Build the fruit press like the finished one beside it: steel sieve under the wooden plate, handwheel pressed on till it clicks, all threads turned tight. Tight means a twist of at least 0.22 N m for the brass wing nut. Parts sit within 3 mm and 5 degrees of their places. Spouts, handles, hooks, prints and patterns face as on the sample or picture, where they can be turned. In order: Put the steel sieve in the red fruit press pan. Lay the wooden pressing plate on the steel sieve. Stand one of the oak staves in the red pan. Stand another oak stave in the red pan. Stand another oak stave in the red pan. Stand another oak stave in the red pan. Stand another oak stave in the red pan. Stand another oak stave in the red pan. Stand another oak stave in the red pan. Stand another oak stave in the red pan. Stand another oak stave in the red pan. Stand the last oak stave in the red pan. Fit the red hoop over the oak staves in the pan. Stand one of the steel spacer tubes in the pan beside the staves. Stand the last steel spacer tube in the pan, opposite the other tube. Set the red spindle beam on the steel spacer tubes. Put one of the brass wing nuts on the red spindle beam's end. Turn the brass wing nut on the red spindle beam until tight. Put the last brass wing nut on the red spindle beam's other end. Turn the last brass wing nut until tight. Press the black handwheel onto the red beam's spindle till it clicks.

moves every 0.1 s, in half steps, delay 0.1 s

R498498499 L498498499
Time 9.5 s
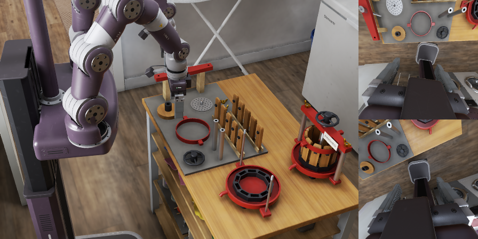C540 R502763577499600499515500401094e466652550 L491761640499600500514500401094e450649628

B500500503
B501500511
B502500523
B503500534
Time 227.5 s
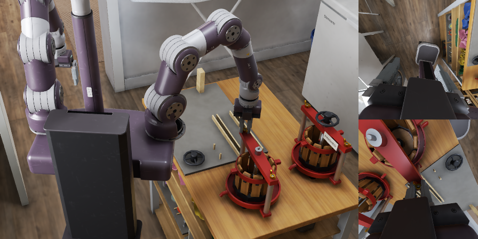C540 R565802593500600500401500514016e537683575 L395773625500600499600500493094e397659583

R499498496500504500532
hold
hold
hold
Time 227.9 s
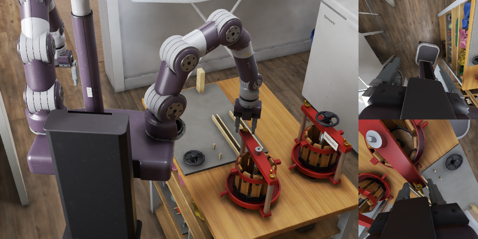C540 R565802592500600500401500515048e537683575 L395772625500600499600500493094e397659583

R498488499
R498472499
R492456500500496500500
R481448501500490500500
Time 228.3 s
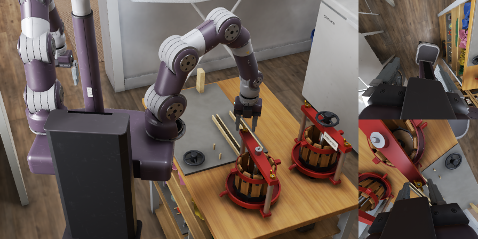C540 R565799592500600500401500515048e536682574 L395773625500600499600500493094e397659583

R460460507500482500500
R435488514500474500500
R422512518500468500500
R422526517499464502500
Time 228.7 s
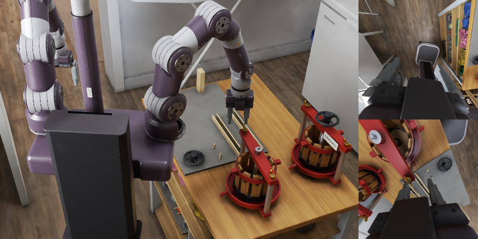C540 R555793595501600500400501500048e528676573 L395772625500600499600500493094e397659583

R431532515499462502503
R438534513501460502500e479518521 Le499500502
R444532513502460501500
R447532511502462501500
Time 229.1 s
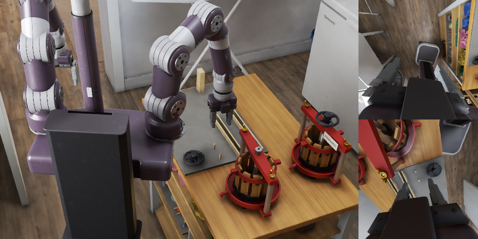C540 R541800598500600499404500472051e523678578 L395773625500600499600500493094e397659583

R449534510502462501500
R452538509500462500500
R453540509500462500500
R455544510501462502500
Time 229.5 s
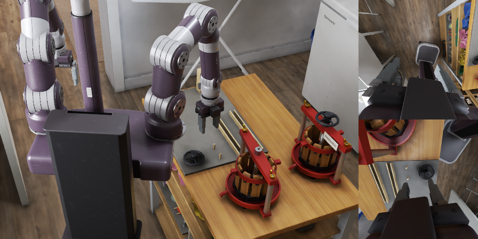C540 R531808600501600499415500447051e520683584 L395773625500600499600500493094e397659583

R456552508501462502500
R458560508500462500500e486554533 Le500498500
R462570508500462500500e483566530 Le499500502
R469582505502464501500e486580527 Le499498502
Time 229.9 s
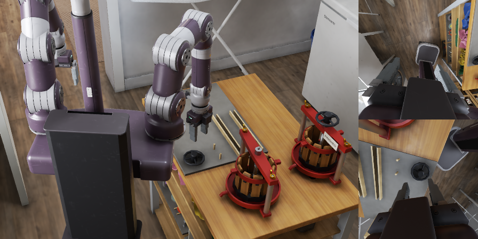C540 R522820603500600499434499425051e517692592 L395772625500600499600500493094e397659583

R478578504502470499500e489578516 Le499498502
R489560501502480501500e491560503 Le498498501
R496534499500488500500e498536501
R499514498e501514502
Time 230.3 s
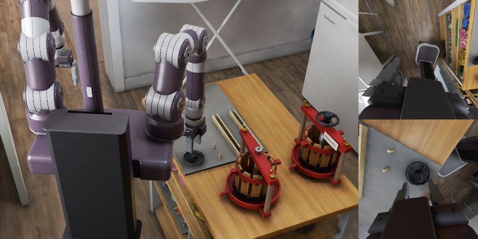C540 R518835604500600499449499414051e515707595 L395773625500600499600500493094e397659584

Re502504501
hold
hold
R501508496
R504518495e509518511
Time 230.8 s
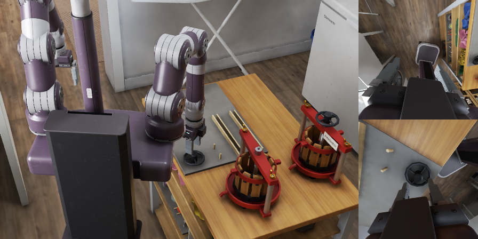C540 R518836604500600499450499413051e515709596 L395773625500600499600500493094e397659583

R504532493e517530522
R504542495502500499500e517540526
R503538497
R501524498500500500488
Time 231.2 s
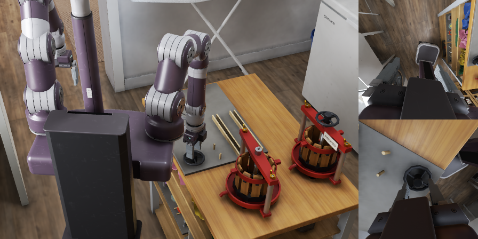C540 R519842603500600500450500413051e517715600 L395773625500600499600500493094e397659583

R499512498500502500500
R499504498
hold
hold
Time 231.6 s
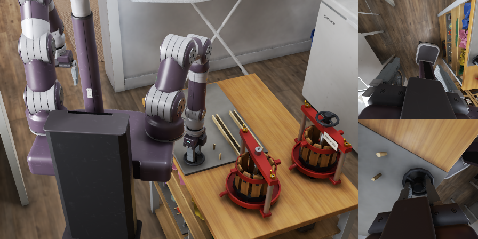C540 R519846603500600500450500414039e518719601 L395773625500600499600500493094e397659583

R501498498500500500461
hold
hold
hold
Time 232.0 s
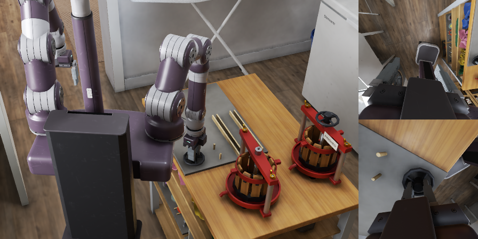C540 R519846603500600500450500414027e518719601 L395773625500600499600500493094e397659583

R499496498
R499484498
R501466498
R506436493
R514412487500498500500e512416487 Le500500500
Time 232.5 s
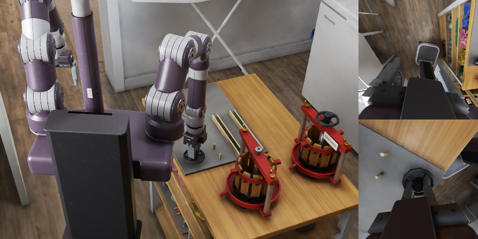C540 R519841602500600500450500414027e518716600 L395773625500600499600500493094e397659583

R527402479e527406485 Le500502500
R538404472500498500500e535408475 Le500504500
R548410464e539414459 Le501502498
R557416456498498499500e541420452 Le501500496
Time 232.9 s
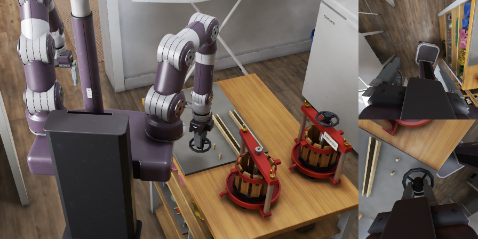C540 R526821598500600501451501413027e523697595 L395773625500600499600500493094e397660583

R562420452
R565426450498498499500e514438419
R569430450500496500500e503448411 Le501498504
R572432446e498456416
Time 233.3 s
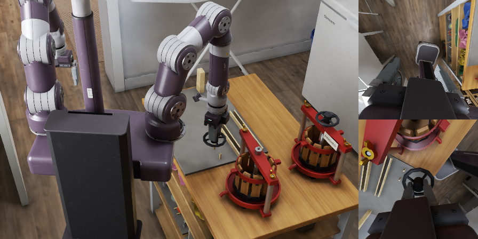C540 R539806588500600500452500412027e529681582 L395773625500600499600500493094e397660582

R575434443e501460427
R576440441499498498500e503466440 Le500500500
R578442442e501474446
R578444442498498499500e502482452
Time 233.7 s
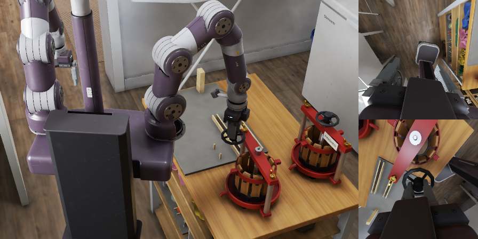C540 R554793577500600501454501411027e529672566 L395773625500600499600500493094e397659583

R577446444498498499500e506488460
R572450446e508490467
R554462458499498498500e511494478 Le501500498
R538474472
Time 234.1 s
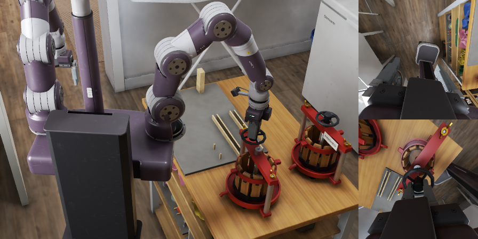C540 R570783566499600501454501411027e530669556 L395772625500600499600500493094e397660583

R519486485
hold
hold
hold
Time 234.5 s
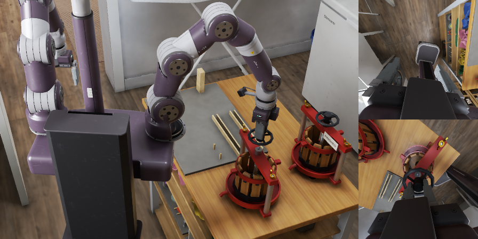C540 R573781563500600500455500411027e531668554 L395772625500600499600500493094e397660583

R498508499
R498520501500502500500
R498532501
R498538501500502500500
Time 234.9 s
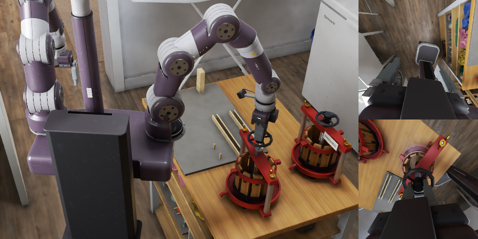C540 R573784563500600500454500411027e533669555 L395772625500600499600500493094e397660583

R498534501
R498522499
R498514499
R496510499
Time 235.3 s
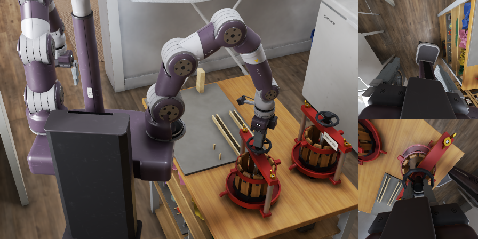C540 R573791564500600500454500411027e538673556 L395772625500600499600500493094e397660583

R496504499
hold
hold
R496502499
R496508499
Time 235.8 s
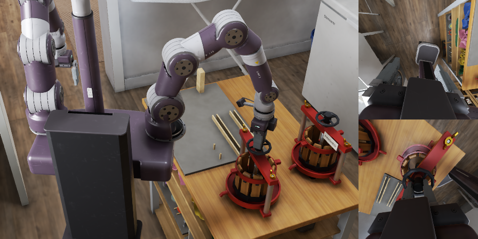C540 R573792564500600500454500411027e539675556 L395772625500600499600500493094e397660583

R496510499
R496516499
R498522499
R498526499
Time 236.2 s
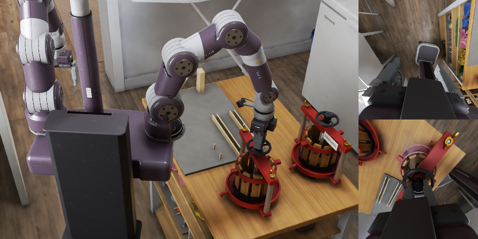C540 R573793564500600500454500411027e539675556 L395773625500600499600500493094e397660583

R496526499
R496524499
R496518499
R496510499
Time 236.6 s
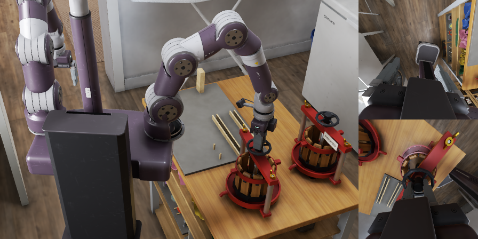C540 R573793564501600500454501411027e540675557 L394773624500600499600500493094e397660583

R496502499
R496496499
R496494499
hold
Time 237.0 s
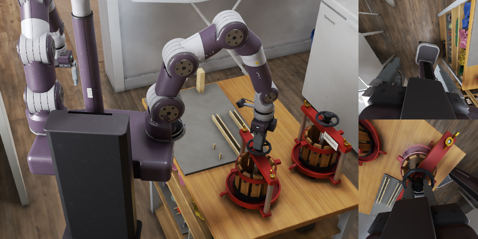C540 R573793564500600500454500411027e539675556 L395773625500600499600500493094e397660582

hold
R496492499
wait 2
R496492499500500500523
hold
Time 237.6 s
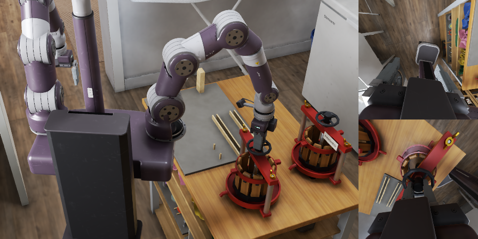C540 R573793564500600500454500411027e539675556 L395772625500600499600500493094e397660582

hold
hold
R499494498
R501480498
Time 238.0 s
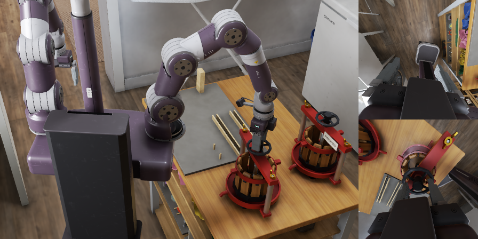C540 R573792564500600500454500411050e539674556 L395772625500600499600500493094e397660583

R496462499
R488446499
R471442493500500500540
R445448488499500502540
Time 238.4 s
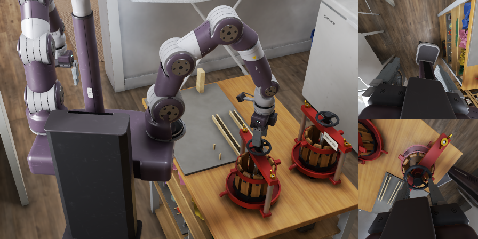C540 R573785564500600500454501411050e533670555 L395772625500600499600500493094e397660583

R422460481499500502539
R410472480
R406480479
R408484479e431472486 Le501500498
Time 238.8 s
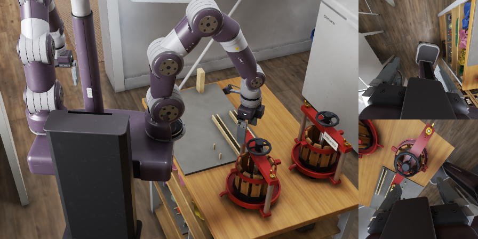C540 R558776560501600500454500411094e518662552 L395772625500600499600500493094e397660583

R424488484
R447492489
R471496493
hold
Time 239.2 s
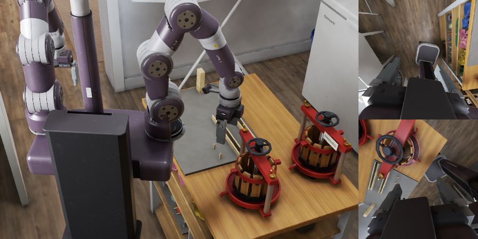C540 R543774557501600500454500411094e505658549 L395772625500600499600500493094e397660582

R496500499
hold
hold
hold
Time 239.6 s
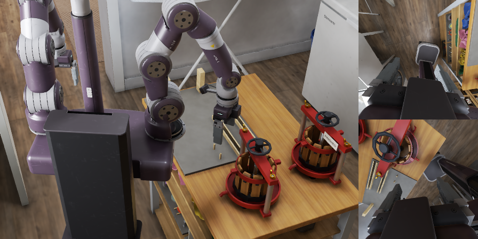C540 R541773557500600500454500411094e504658549 L395772625500600499600500493094e397660582

hold
hold
hold
hold
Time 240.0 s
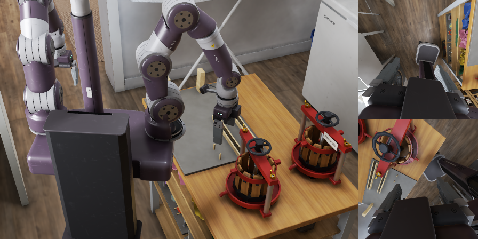C540 R541773557500600500454500411094e504658549 L395772625500600499600500493094e397660582

hold
hold
hold
hold
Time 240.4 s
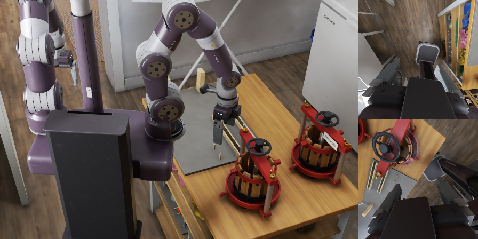C540 R541773557500600500454500411094e504658549 L395772625500600499600500493094e397660582

done
